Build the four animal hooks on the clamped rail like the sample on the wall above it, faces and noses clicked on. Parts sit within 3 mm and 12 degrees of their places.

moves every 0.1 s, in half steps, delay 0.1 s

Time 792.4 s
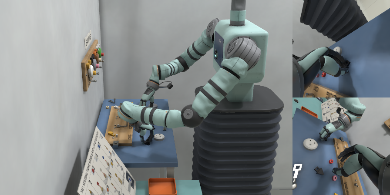C522 R503677643500600500431500428031t513518604i520561605m505561605e553640726 L502697605494599508420500441013t512475605i520448604m505449604e548644558

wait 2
L502480500
L498462502500496500500
L481448516500478500500
L460444533500458500500
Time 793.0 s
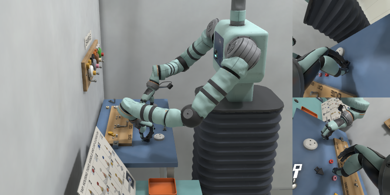C522 R503677643500600500431500428031t513518604i520561605m505561605e553640726 L501692606493599508422500438013t512474605i520448604m505449604e548643557

L440460547500442502500
L431482553500432502500
L428492557500428502500
L426496558500426502500e480486535
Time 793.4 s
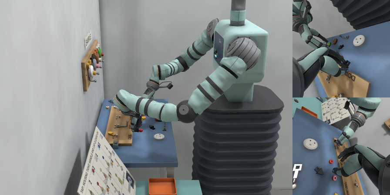C522 R503677643500600500431500428031t513518604i520561605m505561605e553640726 L488686616491600504457499410013t512474605i520448604m505449604e544641561

L426496558501424504500e479484537
L426496556501426504500
L430500555501430504500
L437504552501434504500
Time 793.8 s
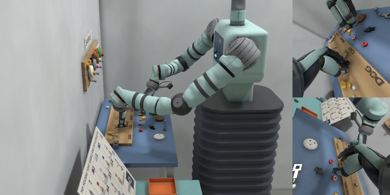C522 R503677643500600500431500428031t513518604i520561605m505561605e553640726 L471686628491600498511499401013t512474605i520448604m505449604e539637570

L455508538501452504500
L474512522501472504500
L489508508499486504500
hold
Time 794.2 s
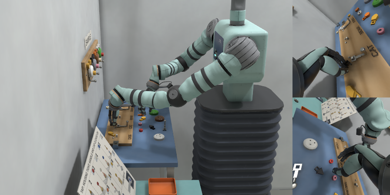C522 R503677644500600500431500428031t513518604i520561605m505561605e553640726 L462688635492600495541499409013t512474605i520448604m505449604e536632580

hold
hold
hold
hold
L500502498508504498500
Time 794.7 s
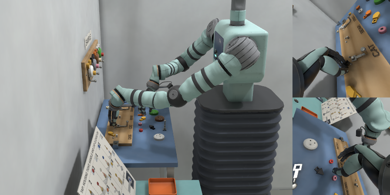C522 R503677643500600500431500428031t513518604i520561605m505561605e553640726 L461688635490599495542499409013t512474605i520448604m505449604e536632581

L498508498512506498500
L500510498508502498500
L502510498
L504508497
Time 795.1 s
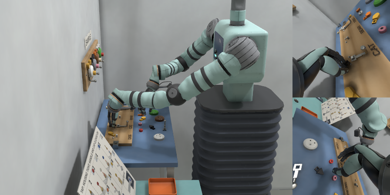C522 R503677643500600500431500428031t513518604i520561605m505561605e553640726 L461691635492600501540504408013t512474605i520448604m505449604e535631582

L504508499
L504506499
L504502499
hold
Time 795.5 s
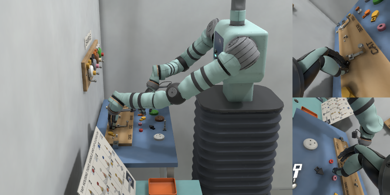C522 R503677643500600500431500428031t513518604i520561605m505561605e553640726 L461693635492600501540504408013t512474605i520448604m505449604e535630583

L502498498
hold
hold
hold
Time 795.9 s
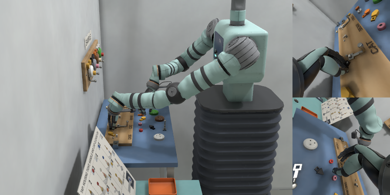C522 R503677643500600500431500428031t513518604i520561605m505561605e553640726 L461694635492600501540504408013t512474605i520448604m505449604e535630584

hold
L504496497
L505496497
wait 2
R502496500500498500500t500497500i500502500m500503500 Lt500496499i500503499
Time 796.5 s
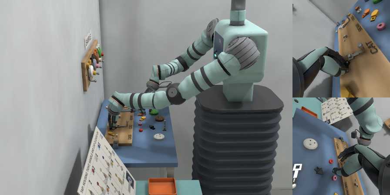C522 R503677643500600500431500428031t513518604i520561605m505561605e553640726 L461693635492600501540504408013t512474605i520448604m505449604e535631583

Lt500499500i500501500m500501500
R502498498i500502500 Lt500501500i500499500m500499500
Lt500501500i500499500
L504494497t500502500i500498500m500498500
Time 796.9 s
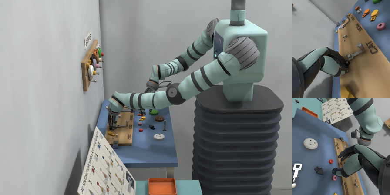C522 R503677643500600500431500427036t513515604i520563605m505564605e553640726 L461693635492600501540504408014t512475605i520447605m505448604e535631583

R504498499 L504490497t500503500i500497500m500497500
R508506500502498502500 L507478494500498500500t500507500i500494500m500494500
R515520501505494505500 L513464485502494498500m500493501
R523536502508488509500 L532450459501482496500
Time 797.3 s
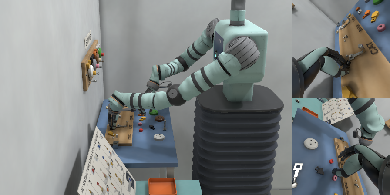C522 R504678644499600500432500427036t513515604i520563605m505564605e553640726 L461691635492600500540504409022t512478605i520444605m505445604e536632581

R529548502508484511500 L554444436499468494500i500498501e544550395
R527544503508488509500 L570450421500460492500
R516530501505492505500 L573462418502460491500m500499500
R508514500 L558472433500466492500
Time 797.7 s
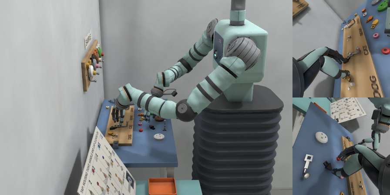C522 R509688645493600505439500421036t513515604i520563605m505564605e558643727 L472681623495600499559502419030t512482605i520439605m505440605e545642562

L536484456501478494500
R500498502 L518492480501490496500
L505496495500496498500
hold
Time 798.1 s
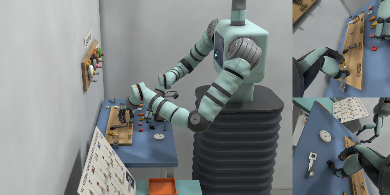C522 R509690645492599506440500420036t513515604i520563605m505564605e559643727 L481677613499600500572501431031t512483605i520439606m506439605e554647553

L502496500
R502500500t500502500i500498500m500498500
R502514500t500508500i500493500m500493500
R502528500t500512500i500489500m500489500
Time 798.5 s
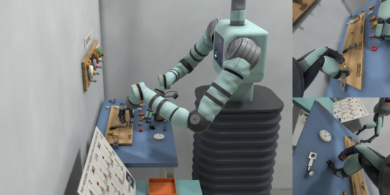C522 R509690645492599506440500420036t513515604i520563605m505564605e559643727 L480677613500600500573500431031t512483605i520439606m506439605e554647553

R502530500t500504500i500496500m500496500
R502524500t500504499i500498499m500498499
R502514500t500502500i500497500m500497500
R502504500
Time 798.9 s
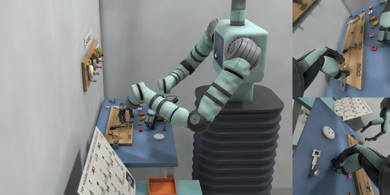C522 R509697645492599506440500420020t513523604i520556605m505556605e560645725 L480677612500600500573500431031t512483605i520439606m506439605e554647553

Rt500502501m500496501
R502498500t500501500i499500500m500501500
Rt500505498i499499499m500499499
Rt501507497i499498499m500498498
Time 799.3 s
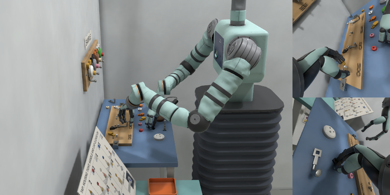C522 R509697645492599506440500420016t513525605i520553605m505553605e561645725 L480677612500600500573500431031t512483605i520439606m506439605e554647553

Rt500502500i500497499
Rt500502501
hold
Rt499502501m500499500
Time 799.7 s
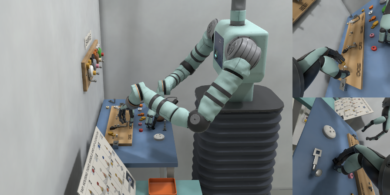C522 R509698645492599506440500420015t513525605i520553605m505552604e561645725 L480677613500600500573500431031t512483605i520439606m506439605e554647553

Rt500504500
Rt500506499
hold
hold
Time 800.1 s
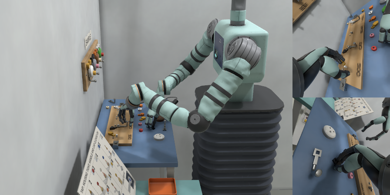C522 R509697645492599506440500420014t512526606i520553605m505553604e561645725 L480677613500600500573500431031t512483605i520439606m506439605e554647553

hold
hold
R502478500
R498456500
R480434500500498500500
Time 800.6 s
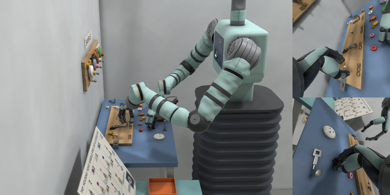C522 R509696645492599506440500420014t512527605i520553605m505553605e560645726 L480677613500600500573500431031t512483605i520439606m506439605e554647553

R455422501500494500500
R419440502500488500500
R389468504500486500500
R376486503500484500500
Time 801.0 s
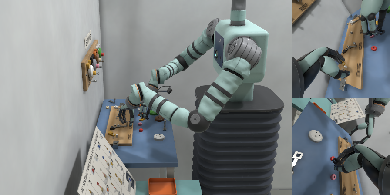C522 R499682645491599506444500417014t512527605i520553605m505553605e550637726 L481677613500600500573500431031t512483605i520439606m506439605e554647553

R374496503500484500500
R380508504500486502500
R394520503500486502500
R431530502
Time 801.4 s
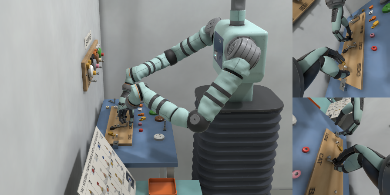C522 R468683646492600505455501410014t512527605i520553605m505553605e533627711 L480677613500600500573500431031t512483605i520439606m506439605e554647553

R470532502500496502500
R492520502
hold
hold
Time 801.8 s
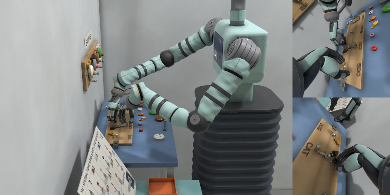C522 R461688646491600504458500409014t512527605i520553605m505553605e531627706 L480677612500600500573500431031t512483605i520439606m506439605e554647553

hold
R502500502496498501500
R502502502493498497500
R502504502491498496500
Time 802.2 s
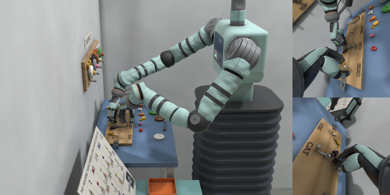C522 R461689646491600503459499409014t512527605i520553605m505553605e532628705 L480677612500600500573500431031t512483605i520439606m506439605e554647553

R502504502491496496500
R502506502
R502508502
R502508500
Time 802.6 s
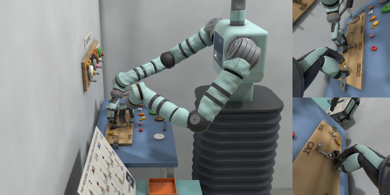C522 R461691646494600498461496408014t512527605i520553605m505553605e532629704 L480677612500600500573500431031t512483605i520439606m506439605e554647553

R504510499
R504506499
R502504502
hold
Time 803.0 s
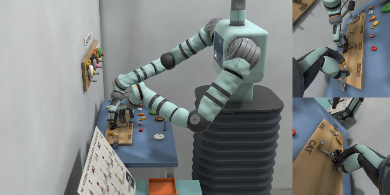C522 R461693646494600498461496408014t512527605i520553605m505553605e532630702 L480677612500600500573500431031t512483605i520439606m506439605e554647553

hold
hold
R502496500500498500500t500500499i500499500m500499500
Rt500499500i500499500m500499500
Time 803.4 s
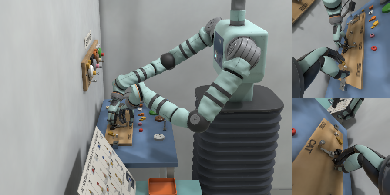C522 R461693646494600498461496408013t512527605i520553605m505553605e532630702 L480677612500600500573500431031t512483605i520439606m506439605e554647553

Ri500501500m500501500
Rt500499500i500502500m500502500
Rt500498500i500503500m500503500
R504492501t500497500i500504500m500503500
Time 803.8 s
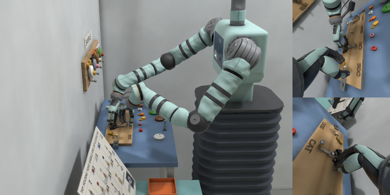C522 R461693646494600498461495408017t512525605i520554605m505555605e532630702 L480677612500600500573500431031t512483605i520439606m506439605e554647553

R509478502500494500500t500490499i500509500m500509500
R514464507500484500500t501490499i500510500m500509500
R530464518502458500500i500506500m500506500
R549470529502430498500t500497500i500501500m500501500
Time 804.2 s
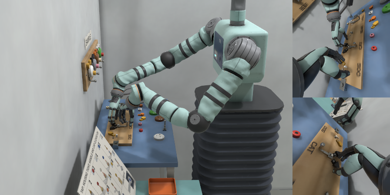C522 R463689647494600498471496404035t512516604i520564605m505563605e532629705 L480677612500600500573500431031t512483605i520439606m506439605e554647553

R556480536502416498500
R558490535502412498500
R558496535502410498500
R558496535502408498500
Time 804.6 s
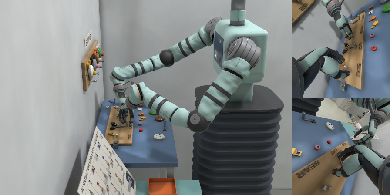C522 R475686655496600496532497405036t512515605i520563605m505563605e531627707 L480677613500600500573500431031t512483605i520439606m506439605e554647553

R558496535502408498500
R556496536504410497500
R550498535504410497500
R542498536504408499500
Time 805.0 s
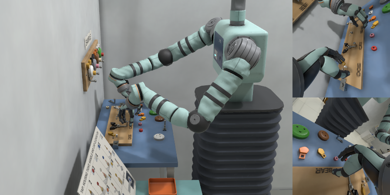C522 R487686663499600496585498447036t512515605i520563605m505563605e529625704 L480677612500600500573500431031t512483605i520439606m506439605e554647553

R532496536504408499500
R521496534504408499500
R515496534504408501500e491488496
R513496534502408502500e490478512
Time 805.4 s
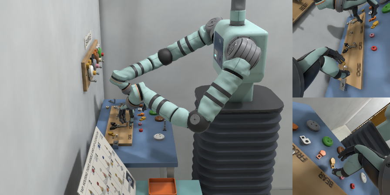C522 R492686671501600498599499514036t512515605i520563605m505563605e528623702 L480677612500600500573500431031t512483605i520439606m506439605e554647553

R513496536502410502500e491472524
R513498536502412502500e496476531
R513502536502412500500e505490536
R513508532502418500500e511500536
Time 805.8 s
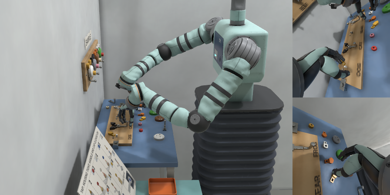C522 R495686680500600500561500579036t512515605i520563605m505563605e528618711 L480677612500600500573500431031t512483605i520439606m506439605e554647553

R511516522502440500500e513510526
R507520513500466500500
R503514505500486500500
hold
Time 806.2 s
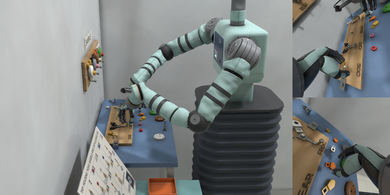C522 R496690683500600500534500594036t512515605i520563605m505563605e530620715 L480677613500600500573500431031t512483605i520439606m506439605e554647553

hold
hold
R504514501t500507500i500495500m500495500
R504532501t500512500i500490500m500489500
R502530502t500511500i500489500m500489500
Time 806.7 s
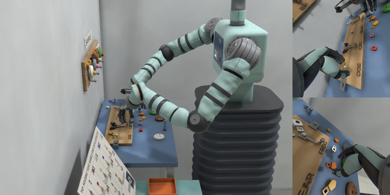C522 R496692683500600500534500594034t512516605i520562605m505562605e531622714 L480677612500600500573500431031t512483605i520439606m506439605e554647553

R502522500t501504499i500499500m500499500
R502512500t500501500i500499500m500499500
Rt501504499i500498500m500497499
R502500500t501509498i499495499m500494498
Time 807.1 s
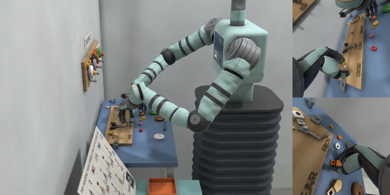C522 R496697684500600500534500594019t513524604i520556605m505555605e533626712 L480677612500600500573500431031t512483605i520439606m506439605e554647553

Rt501510497i499495499
Rt501511497m500494498
Rt501511497i499495499
Rt499501500
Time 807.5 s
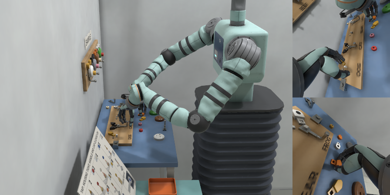C522 R496698683500600500534500594016t513525604i520554605m505554605e533627712 L480677612500600500573500431031t512483605i520439606m506439605e554647553

Rt499502500
Rt499504500
Rt500507500
Rt500509499
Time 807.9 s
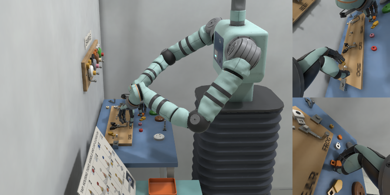C522 R496698684500600500534500594017t512523605i520552605m505552605e533626712 L480677612500600500573500431031t512483605i520439606m506439605e554647553

Rt501512498
hold
hold
hold
hold
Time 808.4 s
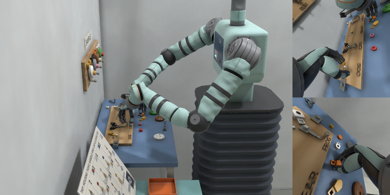C522 R496698683500600500534500594016t512524606i520552605m505552605e533626712 L480677612500600500573500431031t512483605i520439606m506439605e554647553

R502478502
R500456500500506500500
R491444496500532500500
R482446493500562500500
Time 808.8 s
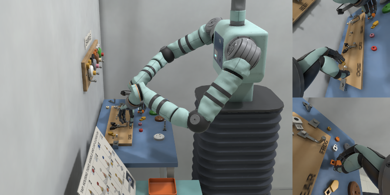C522 R496692683500600500539500592016t512524606i520552605m505553605e531623714 L480677613500600500573500431031t512483605i520439606m506439605e554647553

R474462493500580500500
R471482489500588500500
R471492489498588500500
R472494491498588500500
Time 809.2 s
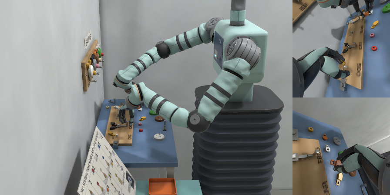C522 R489686681500600500589500545016t512524606i520552605m505552605e524615706 L480677612500600500573500431031t512483605i520439606m506439605e554647553

R474496493500590500500
R474496493500590502500
R474496493500590502500
R474496491500588502500
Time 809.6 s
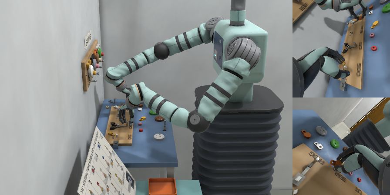C522 R483686680500600500599500486016t512524606i520552605m505552605e523615700 L480677612500600500573500431031t512483605i520439606m506439605e554647553

R474498491500588502500
R474498493498590502500
R474496493498590502500
R474496493500590502500
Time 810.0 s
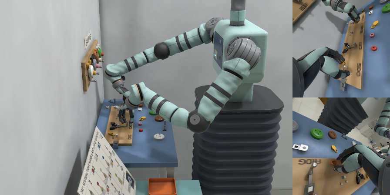C522 R477686678500600501568500427016t512524606i520552605m505552605e524615703 L480677612500600500573500431031t512483605i520439606m506439605e554647553

R474496493500590502500
R474496491498588502500
R474496491498588502500
R474496491498590502500
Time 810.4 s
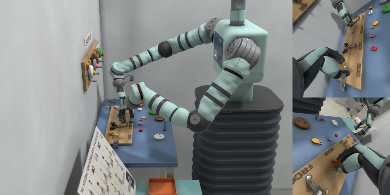C522 R469686676501600501497501400016t512524606i520552605m505552605e531617721 L480677613500600500573500431031t512483605i520439606m506439605e554647553

R474496491501590504500
R476498491501588504500
R478500490500586502500
R480502490498578502500
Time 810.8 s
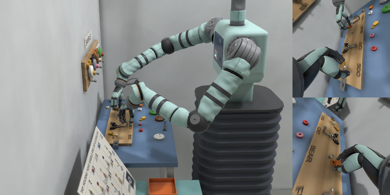C522 R463686675502600502441502419016t512524606i520552605m505552605e533614727 L480677613500600500573500431031t512483605i520439606m506439605e554647553

R484506489499558504500
R490510492501538504500e491498486
R499508496500520502500
hold
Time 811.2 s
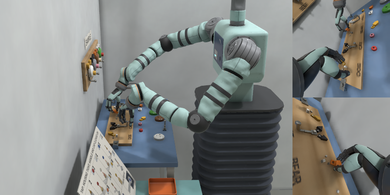C522 R460688673501600500414501449016t512524606i520552605m505552605e531611726 L480677612500600500573500431031t512483605i520439606m506439605e554647553

hold
hold
hold
R504498497
R505498497
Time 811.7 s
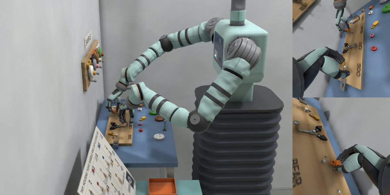C522 R460689673501600500414501449016t512524606i520552605m505553605e531611726 L480677613500600500573500431031t512483605i520439606m506439605e554647553

hold
hold
hold
R502502500500498500500
R502508500
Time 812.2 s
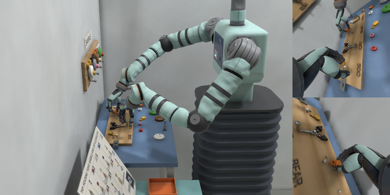C522 R460689673501600500414501449016t512524606i520552605m505553605e531611726 L480677613500600500573500431031t512483605i520439606m506439605e554647553

R502508500500498502500
R502508500
R502510500500500500500
R502510500
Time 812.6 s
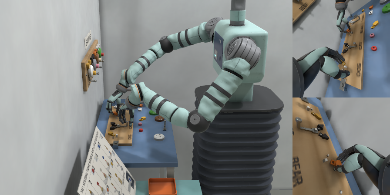C522 R460691673500600500415500448016t512524606i520552605m505553605e531613725 L480677613500600500573500431031t512483605i520439606m506439605e554647553

R502506498
R504502497
R504500499
hold
